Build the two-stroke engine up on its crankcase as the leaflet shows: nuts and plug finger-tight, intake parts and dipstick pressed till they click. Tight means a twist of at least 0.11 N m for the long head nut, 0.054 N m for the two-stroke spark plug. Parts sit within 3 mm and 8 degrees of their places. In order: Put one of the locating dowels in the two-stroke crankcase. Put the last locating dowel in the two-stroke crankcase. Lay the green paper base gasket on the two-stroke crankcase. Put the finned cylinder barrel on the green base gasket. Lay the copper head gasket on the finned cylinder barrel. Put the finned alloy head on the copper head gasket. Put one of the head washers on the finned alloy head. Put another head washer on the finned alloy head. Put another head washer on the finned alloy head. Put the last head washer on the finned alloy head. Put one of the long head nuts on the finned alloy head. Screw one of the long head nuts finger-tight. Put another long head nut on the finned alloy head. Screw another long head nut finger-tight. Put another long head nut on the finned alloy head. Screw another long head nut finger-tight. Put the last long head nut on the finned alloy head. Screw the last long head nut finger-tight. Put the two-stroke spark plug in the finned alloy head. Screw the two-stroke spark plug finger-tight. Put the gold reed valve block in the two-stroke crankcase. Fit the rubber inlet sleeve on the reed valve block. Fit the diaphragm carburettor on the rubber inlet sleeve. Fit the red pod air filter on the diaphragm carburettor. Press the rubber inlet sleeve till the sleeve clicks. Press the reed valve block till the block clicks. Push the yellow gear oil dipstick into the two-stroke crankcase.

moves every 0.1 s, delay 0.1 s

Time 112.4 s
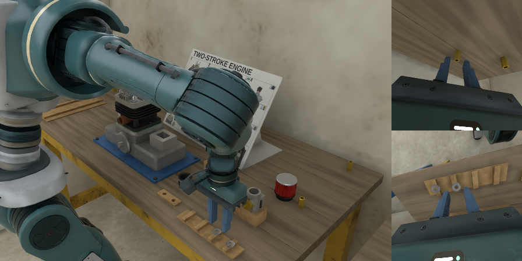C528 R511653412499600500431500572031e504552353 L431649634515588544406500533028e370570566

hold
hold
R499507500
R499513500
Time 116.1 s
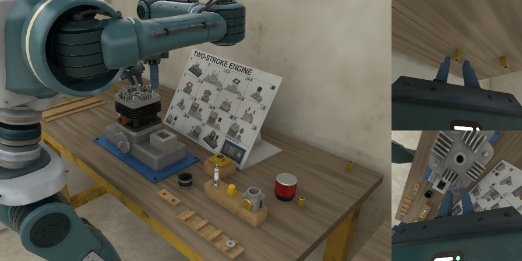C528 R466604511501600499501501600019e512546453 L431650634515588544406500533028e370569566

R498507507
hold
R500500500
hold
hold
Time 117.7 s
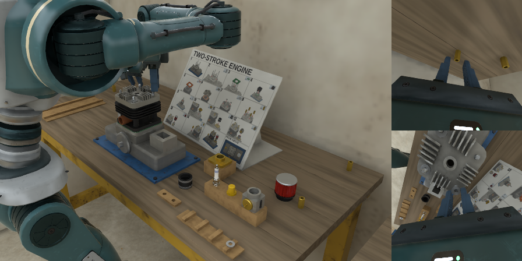C528 R467608512500600500503500600019e512548453 L431650634515588544406500533028e370569566

R500509500
R500509500
R500507500
R500504500
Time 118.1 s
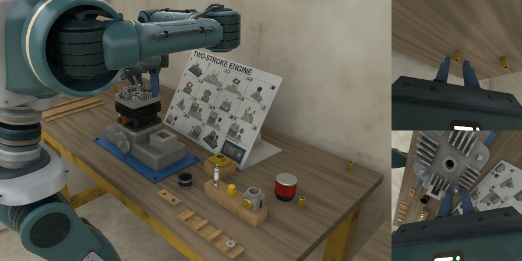C528 R467612512501600500503500600019e511550453 L431650634515588544406500533028e370569566

hold
hold
R500500500500500500514
R500500500500500500504
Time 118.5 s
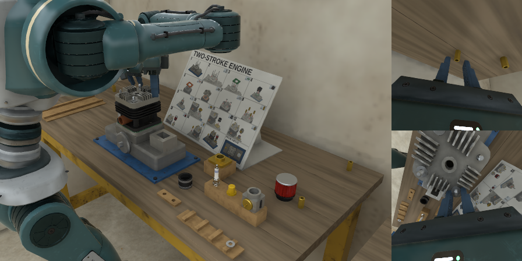C528 R467612512501600500503500600019e511550453 L431650634515588544406500533028e370569566

hold
hold
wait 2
R501491498
R503482494500499500500
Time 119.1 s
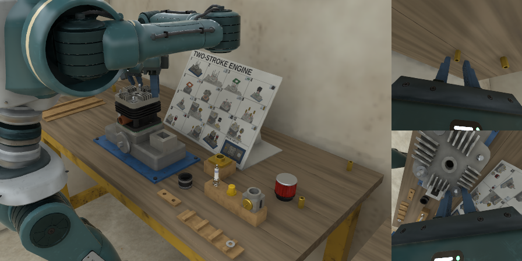C528 R467611512501600500503500600023e512550453 L431650634515588544406500533028e370569566

R508481482500496500500
R515487468500493500500
R521496456500490501500
R525504447499489500508e525499446
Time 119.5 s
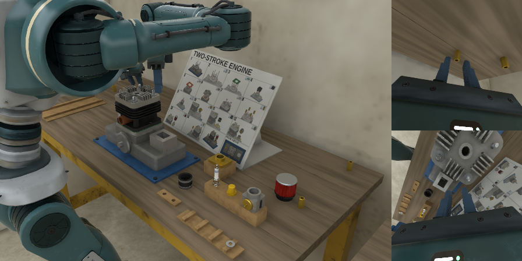C528 R474605497500600501492499600023e519547441 L431650634515588544406500533028e370569566

R526511444499489500500e520500443
R526515444500489500500
R526518444499488500500
R526519445499488500500
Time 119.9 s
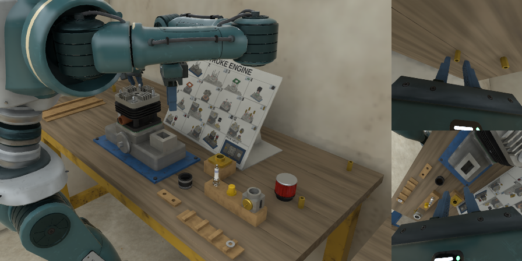C528 R484611476500600500477500597031e526549414 L431650634515588544406500533028e370569566

R526521445499489500500
R525522446500489500500
R525523446500489500500
R525524446499489500500
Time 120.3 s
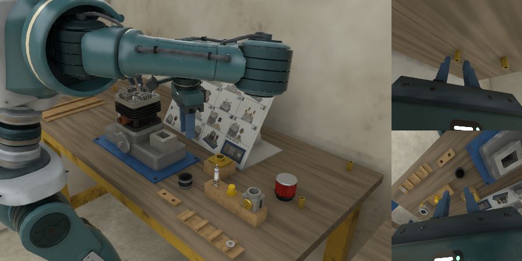C528 R495620452500600501461499592031e522552384 L431650634515588544406500533028e370569566

R525525447499489499500
R525527447500489499500
R524527448500489500500
R524529447499489500500
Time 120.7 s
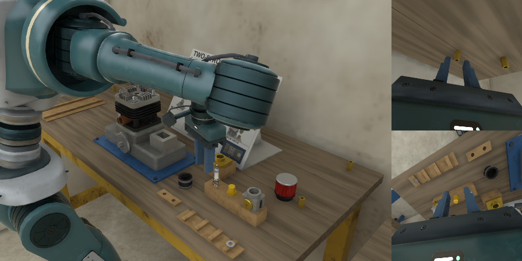C528 R505631430500600500447500585031e509551359 L431649634515588544406500533028e370569566

R524530448499489500500
R523531451500490500500
R521532456500491499500
R517530464500492499500
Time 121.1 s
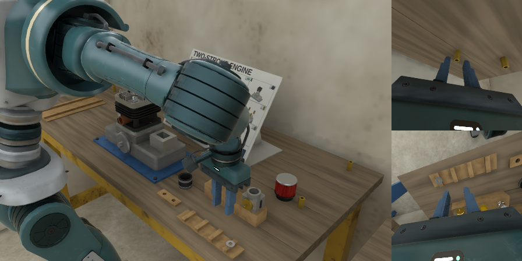C528 R515645409500600500435500576031e499548349 L431649634515588544406500533028e370569566

R510524476500495500500
R505517488500498500500
R502509496
hold
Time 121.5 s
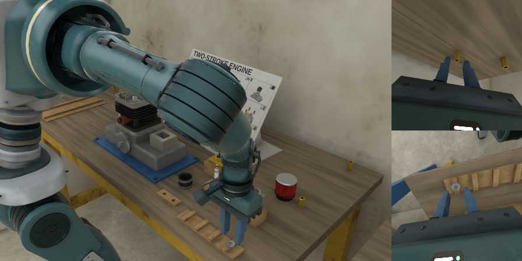C528 R518653402500600500431500573031e499549349 L431650634515588544406500533028e370569566

hold
R500500500
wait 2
R500507501
R500513501
